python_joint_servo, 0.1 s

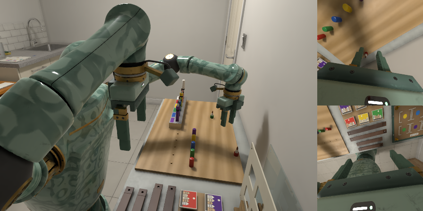R joints 157 39 -88 106 -95 140 -158, 378 -164 341, 0 0 -100, 0 -100 0, 110. L joints 134 33 -118 68 148 -105 14, 647 272 138, 0 0 -100, 74 67 0, 38. Torso joints 162. Base. Camera 512 -542 590, -18 88 -43, 98 20 -1
right.servo_j([2.746, 0.689, -1.528, 1.857, -1.667, 2.445, -2.751])
right.gripper.move(0.110)
left.servo_j([2.346, 0.577, -2.059, 1.192, 2.592, -1.835, 0.253])
left.gripper.move(0.038)
torso.move(0.162)
base.move(0.000, 0.000, 0.000)

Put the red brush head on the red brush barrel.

right.servo_j([2.748, 0.689, -1.528, 1.856, -1.666, 2.446, -2.752])
left.servo_j([2.332, 0.542, -2.065, 1.157, 2.591, -1.817, 0.406])
